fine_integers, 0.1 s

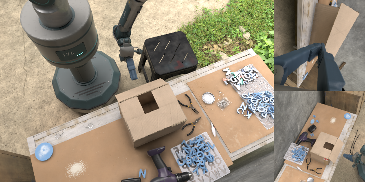R 399 247 103, 92 -12 -36, 36 -4 93, 0. Camera 864 62 1065, -37 16 -91, 40 92 0
39857,24716,10327,15498,13669,9296,0

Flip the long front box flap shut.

40610,24701,10092,15399,13832,9387,0
